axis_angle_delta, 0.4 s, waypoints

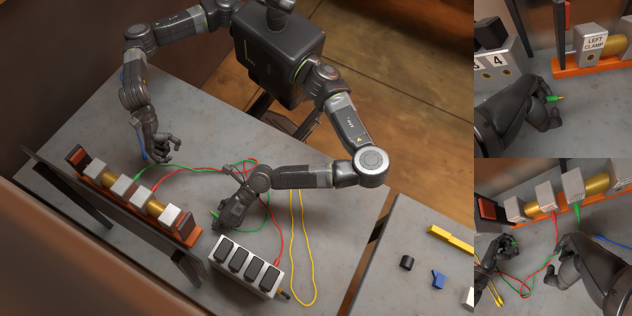R 537 61 974, -45 72 -54, 70 -9 -71, 15, tips 18 26 106, 17 68 108, 6 43 74, -10 40 66, -21 39 60. L 554 263 848, 21 -42 -88, -90 -44 -1, 15, tips 17 -26 107, 17 -69 108, 6 -43 74, -10 -40 66, -21 -39 60. Base. Camera 748 528 1943, -32 -30 -90, -72 69 2

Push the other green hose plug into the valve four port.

right position: 0.0 0.0 0.0; gripper: 1.5; thumb: 0.0 0.0 0.0; index: 0.0 0.0 0.0; middle: 0.0 0.0 0.0; ring: 0.0 0.0 0.0; little: 0.0 0.0 0.0
left position: -0.7 0.1 -0.2; rotation: -0.02 0.05 -1.00 8.9; gripper: 1.5; thumb: 0.0 0.0 0.0; index: 0.0 0.1 0.0; middle: 0.0 -0.1 0.0; ring: 0.0 0.0 0.0; little: 0.0 0.0 0.0
base: 0.0 0.0 0.0
